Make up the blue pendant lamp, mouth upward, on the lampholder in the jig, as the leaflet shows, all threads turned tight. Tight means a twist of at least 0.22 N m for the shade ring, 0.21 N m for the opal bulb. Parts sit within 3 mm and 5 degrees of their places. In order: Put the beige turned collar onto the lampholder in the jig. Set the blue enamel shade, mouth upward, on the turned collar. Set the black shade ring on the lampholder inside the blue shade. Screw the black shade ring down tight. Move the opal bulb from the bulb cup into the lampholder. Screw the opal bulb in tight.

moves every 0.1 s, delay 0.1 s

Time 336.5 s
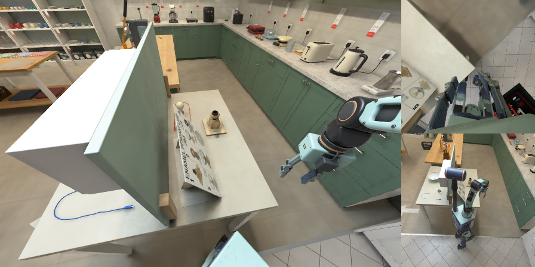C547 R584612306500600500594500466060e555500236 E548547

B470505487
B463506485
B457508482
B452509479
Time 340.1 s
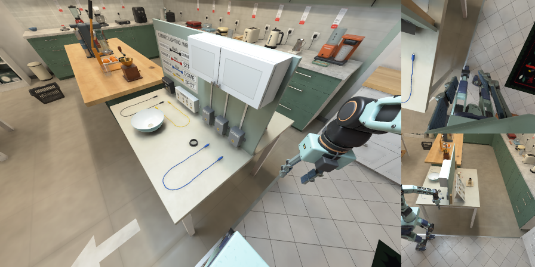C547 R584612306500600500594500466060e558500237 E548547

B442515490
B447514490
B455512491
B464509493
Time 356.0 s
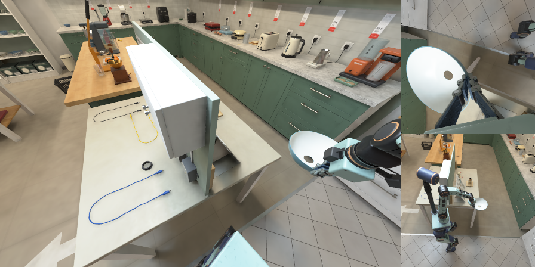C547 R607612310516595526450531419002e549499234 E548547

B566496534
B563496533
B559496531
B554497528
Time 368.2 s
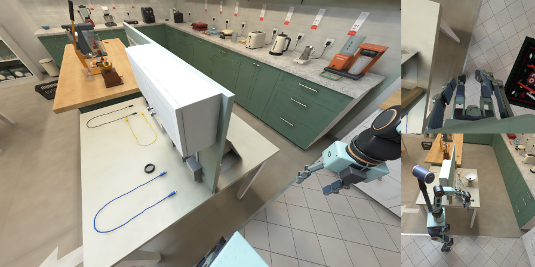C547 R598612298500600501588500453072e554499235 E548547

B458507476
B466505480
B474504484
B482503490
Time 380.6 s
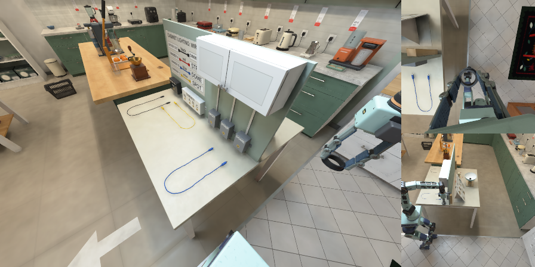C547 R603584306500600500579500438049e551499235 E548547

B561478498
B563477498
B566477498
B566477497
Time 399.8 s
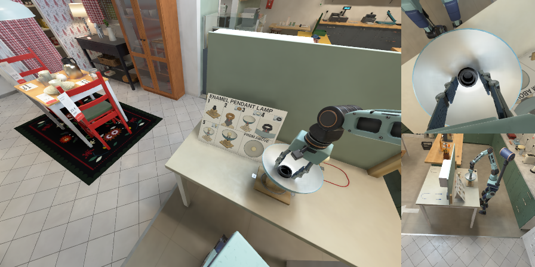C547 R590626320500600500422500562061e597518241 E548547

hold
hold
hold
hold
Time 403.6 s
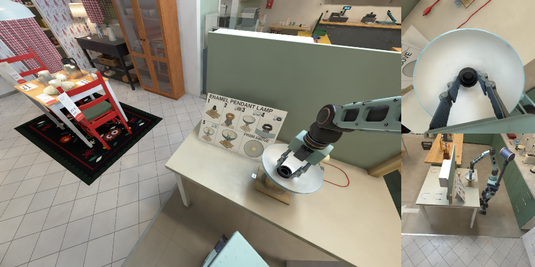C547 R591626320500600500551500414049e567506252 E548547

R498502499500552501500
R498502499500553501500
R498502500499553501500
R498502500499553501500
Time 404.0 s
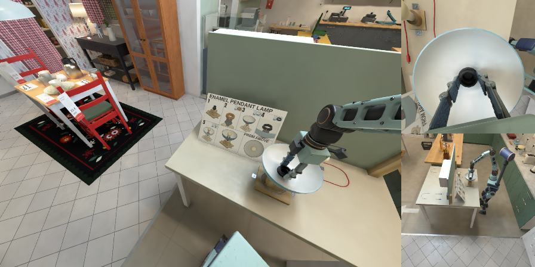C547 R591626319500600500473500404049e564505253 E548547

R498502500499553501500
R498502500500552501500
R499502500500553500500
R499501501499541500500
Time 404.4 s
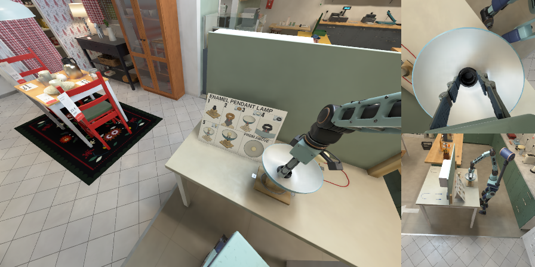C547 R590626319500600500412500453049e561505255 E548547

R499501501499519501500
hold
hold
R499501501500499500512
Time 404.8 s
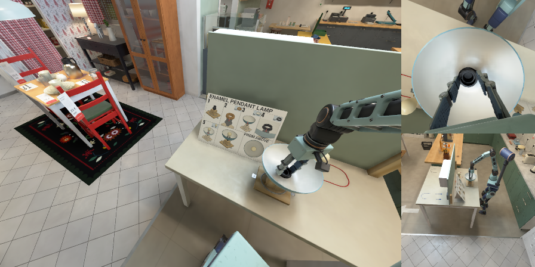C547 R590626319500600500401500489049e560505256 E548547

hold
hold
hold
R501500499500496501500
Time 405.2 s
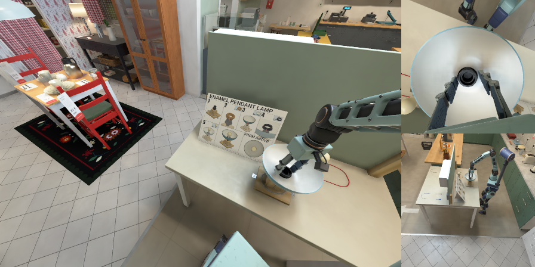C547 R590626320500600500401500488061e560505256 E548547

R500500499500478500500
R500500500501458500500
R500500500501449500500
R500500500500447500500e510501496
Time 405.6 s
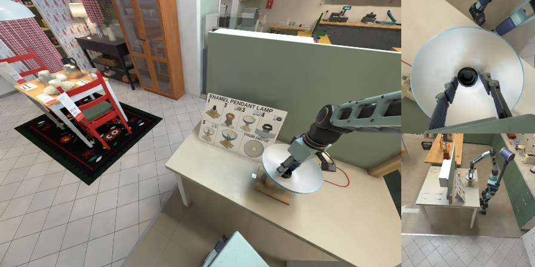C547 R590626319500600500410500456061e561505255 E548547

R500501500500447500500
R500500500501447500500
R500500500501447500500
R500500500500447499500
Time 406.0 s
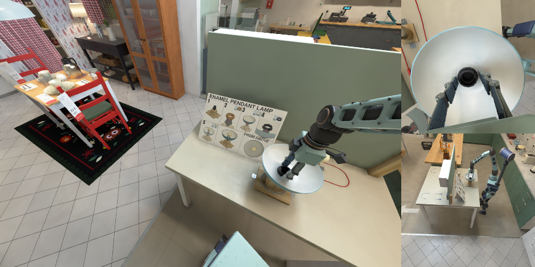C547 R590626319499600500469500405061e565505253 E548547

R500500500500447499500
R500500500501447500500
R500500500501447500500
R500500500500447500500
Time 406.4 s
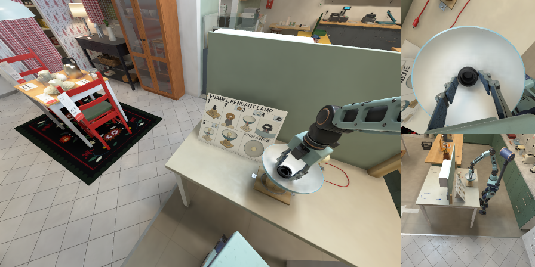C547 R590626319500600500548500412061e567506252 E548547

R499500500500447500500
R500500501501448500500
R500500500501448500500e513503494
R500500500501447499500
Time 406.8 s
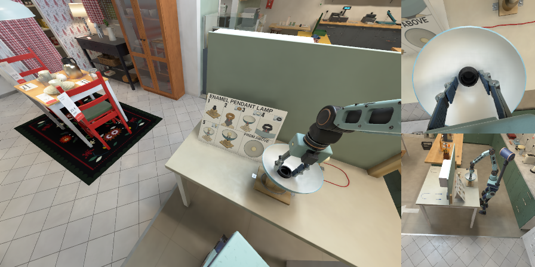C547 R590626319499600500596501474061e571506250 E548547

R500500500500447499500
R500500500500448500500
R500500500501447500500
R500500500501447500500
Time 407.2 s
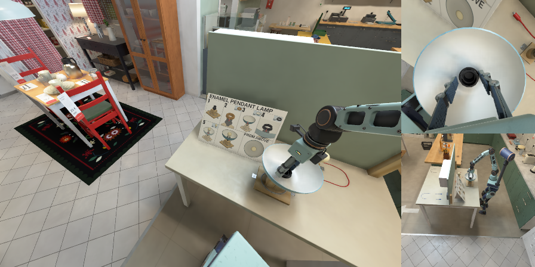C547 R590626319500600500586500552061e577508248 E548547

R500499500501448499500
R500500500501447499500e519507493
R500500499500447500500
R500500500500447500500
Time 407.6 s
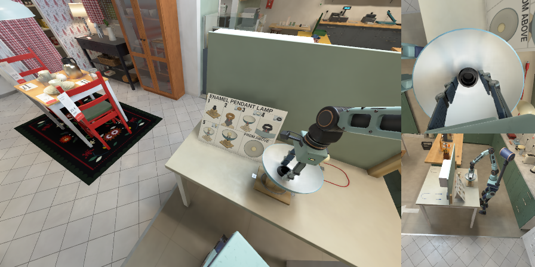C547 R590626319500600500522500598061e583510245 E548547

R500500501501447500500
R499500500501448500500
R500500499501448500500
R500500500501451500500
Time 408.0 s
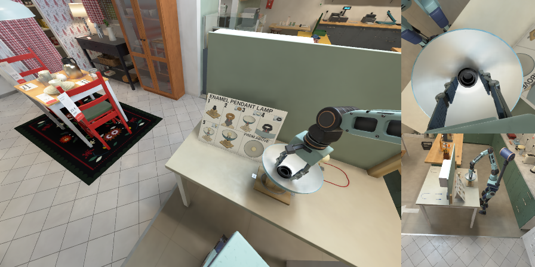C547 R590626319500600500444500583061e593515242 E548547

R500500500501469500500
hold
hold
hold
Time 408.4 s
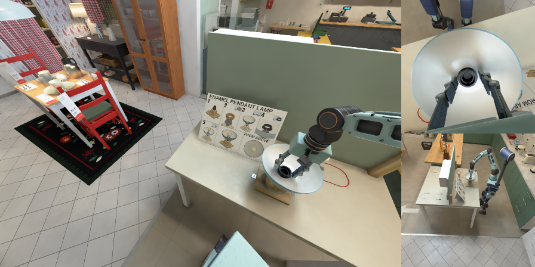C547 R590626319499600500412499548061e598519240 E548547

R500501500500500500478
hold
hold
hold
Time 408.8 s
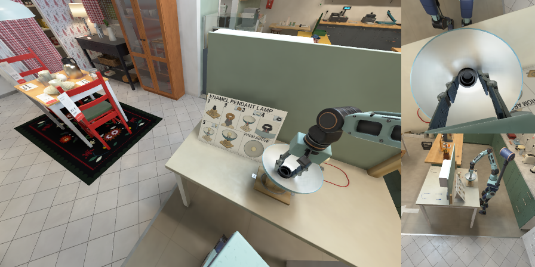C547 R591627319500600500412500548051e598519240 E548547

hold
hold
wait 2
R498500501500504500500
R498500501500523500500
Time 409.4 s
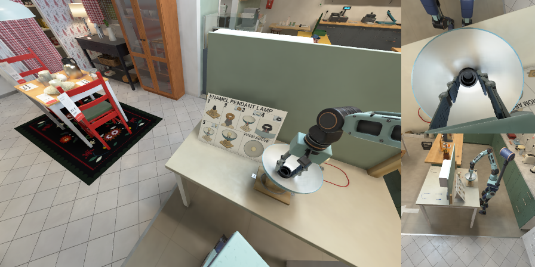C547 R591627319500600500412500548050e598519240 E548547

R498500501499543501500
R499500501499551501500
R499500501499553500500
R499500501499554500500
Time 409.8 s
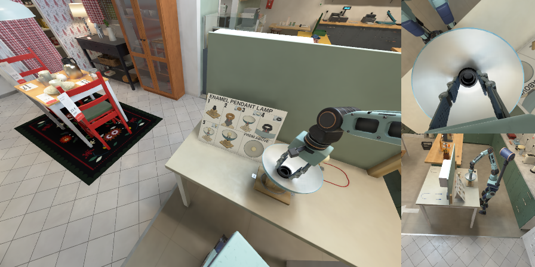C547 R590627319499600500449500586050e592515242 E548547

R499500500499553500500
R499501500499553500500e484494507
R500501500498553501500
R500501500498553501500
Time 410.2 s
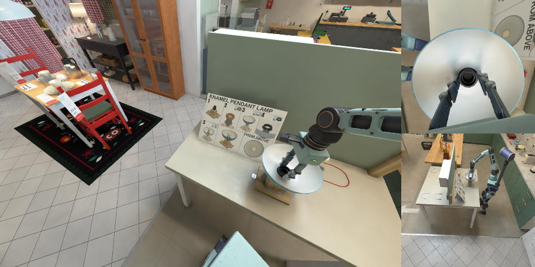C547 R590626320500600501528499596050e583510245 E548547

R500501499498553501500
R500501499499552501500
R499501499499553501500
R499501499498553501500
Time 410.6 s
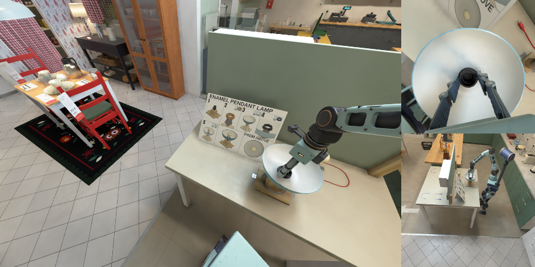C547 R590627320500600501588499547049e576508248 E548547

R499501498498553502500
R499501498499553502500
R499501498499552501500
R498501498499553501500
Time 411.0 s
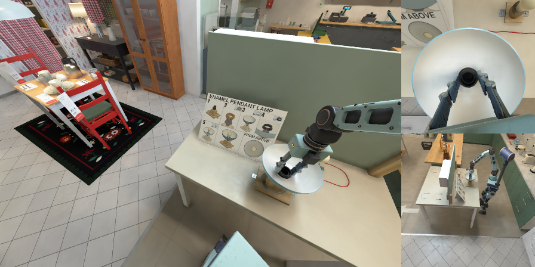C547 R591627320500600500595500468049e570506251 E548547

R498501498499553501500e495499502
R498501499500553501500
R498501499500553502500
R498501499500553502500
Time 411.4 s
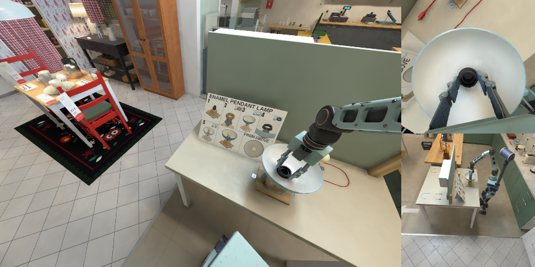C547 R591627320501600500543500410049e567506252 E548547

R498501499500553501500
R498501500499553501500
R498501500499553501500
R498501500500553500500
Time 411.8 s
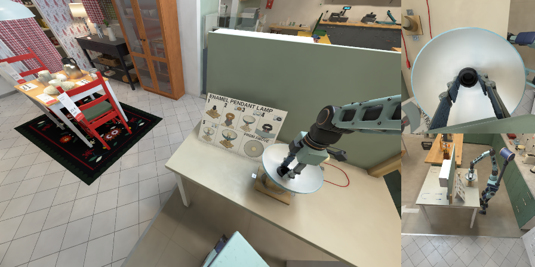C547 R591627319500600500464500407049e564505254 E548547

R498501500499553500500
R498501501499553501500
R499501501500549501500
R499501501500530501500
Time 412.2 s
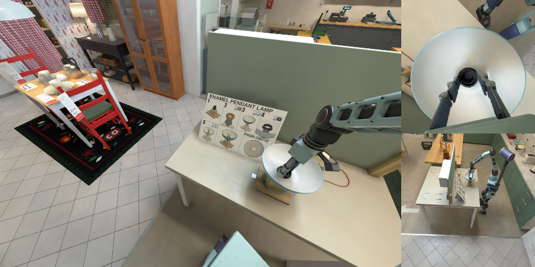C547 R590627319500600500407500462049e561505256 E548547

hold
hold
R499501501500500501500
hold
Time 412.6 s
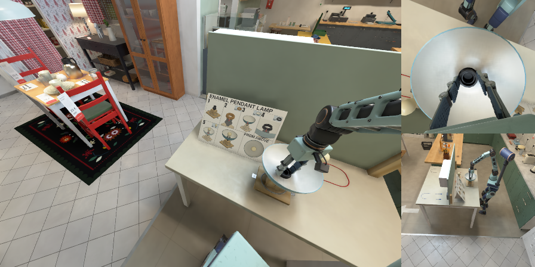C547 R590627319500600500401500488049e560505256 E548547

hold
R499501501500499501511
hold
hold
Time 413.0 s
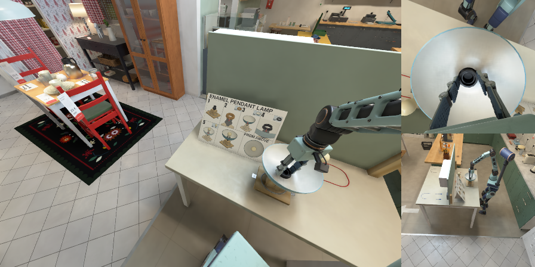C547 R590627319500600500401500489050e560505256 E548547

hold
R501500500500496500500
R501500500500478500500
R500500500500458500500e508500495
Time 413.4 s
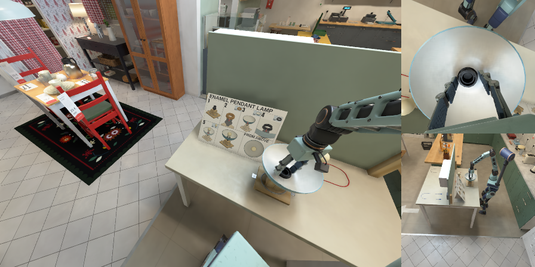C547 R590627319500600500401500486061e560505256 E548547

R500500500501448500500
R500500499501447500500
R500500500500447500500
R500500500500447499500
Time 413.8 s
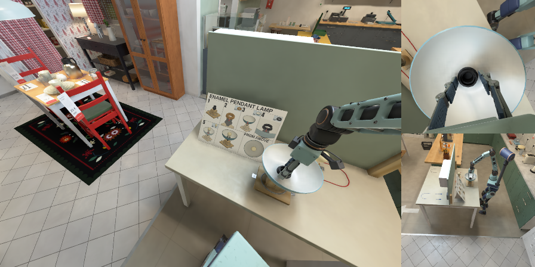C547 R590627319500600500434500425061e563505254 E548547

R500500500501447500500
R500499500501447500500
R500500500500447500500
R500500500500447500500
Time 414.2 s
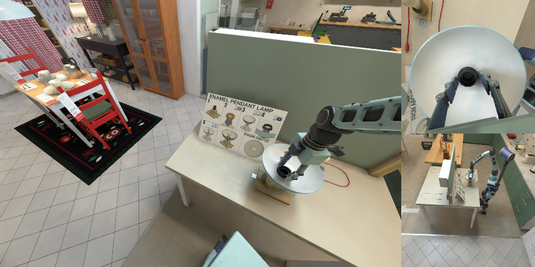C547 R590627319500600500509500400061e566506253 E548547

R500500500501447500500
R500500500501448500500
R499500500500448499500e512502496
R500500500500447499500
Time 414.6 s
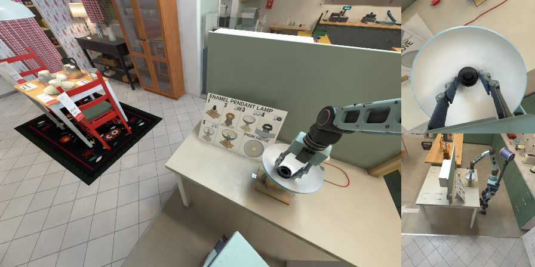C547 R590627319499600500578501438061e569506252 E548547

R500500500501447500500
R500500500501447500500
R500500500501447500500
R500500500500447500500
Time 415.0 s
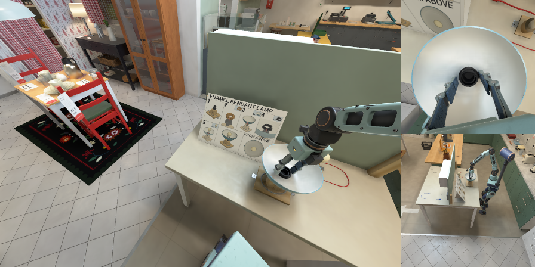C547 R590627319500600500599500514061e574507249 E548547

R500500500500447499500
R499500500501447499500
R499500500501448500500
R500500500501447500500
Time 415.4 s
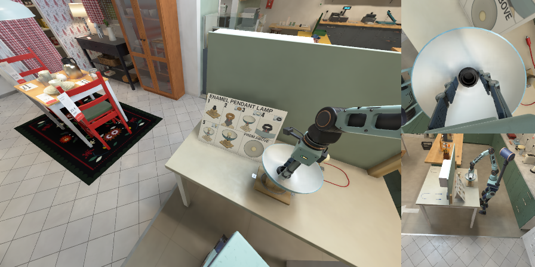C547 R590627319500600500558500581061e580509247 E548547

R500500500501447500500e521509493
R500500500500447500500
R500500500501447500500
R500500500501448499500
